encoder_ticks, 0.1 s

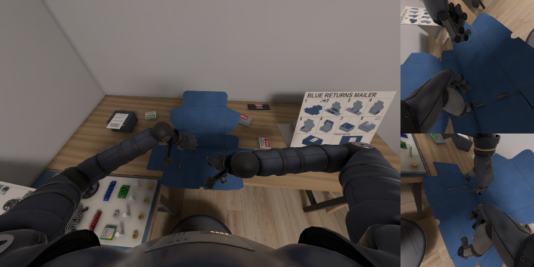R joints 60 42 -92 138 32 -79 68, 337 -66 86, -12 -5 -99, 85 51 -13, 29, tips 16 16 107, 16 78 108, 6 43 75, -10 40 66, -22 39 60. L joints 40 33 -59 111 47 -70 -28, 472 65 57, 29 20 -94, -12 98 18, 30, tips 15 -24 124, 21 -70 126, 4 -70 125, -12 -70 122, -28 -72 109. Torso joints 725. Base. Head -1 52. Camera 125 -1 629, 61 -1 -79, -1 -100 0
2725,2531,1003,3618,2408,1154,2816,29,16,16,107,16,78,108,6,43,75,-10,40,66,-22,39,60,2503,2427,1374,3311,2588,1247,1730,30,15,-24,124,21,-70,126,4,-70,125,-12,-70,122,-28,-72,109,725,0,0,2048,2041,2642

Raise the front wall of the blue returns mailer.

2659,2472,931,3586,2255,1169,2839,29,16,16,107,15,77,108,6,43,75,-10,40,67,-21,39,59,2503,2428,1375,3311,2590,1248,1729,30,15,-24,124,21,-70,126,4,-69,125,-12,-69,122,-28,-72,109,724,0,0,2048,2042,2642
